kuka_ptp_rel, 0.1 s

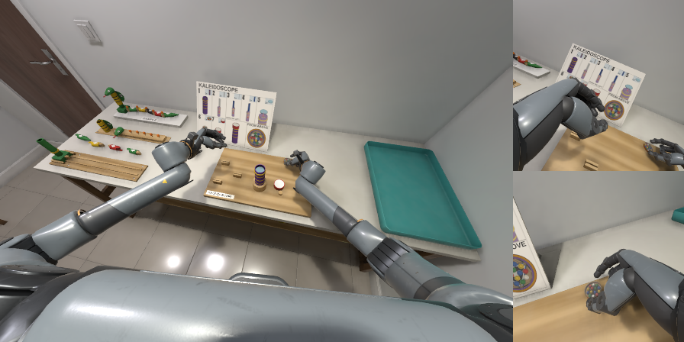R joints 23 23 -43 70 -6 -32 117, 682 -111 43, 37 60 -70, 78 -61 -11, 26, tips 17 18 123, 26 76 125, 6 44 74, -13 40 66. L joints 7 59 -33 115 12 -27 112, 596 185 229, 35 -74 -57, -90 -43 0, 16, tips 17 -31 124, 25 -64 125, 6 -63 124, -13 -40 66. Torso joints 741. Base. Head 5 54. Camera 123 7 706, 58 5 -81, 9 -100 0

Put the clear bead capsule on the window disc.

R: PTP_REL {A1 0.15, A2 -0.48, A3 0.05, A4 -0.85, A5 -0.39, A6 0.39, A7 0.17}
R: GRIP(23.8)
R: SET_thumb({thumb_x 0.1, thumb_y 2.5, thumb_z 0.1})
R: SET_index({index_x 0.1, index_y -3.8, index_z 0.1})
L: GRIP(16.0)
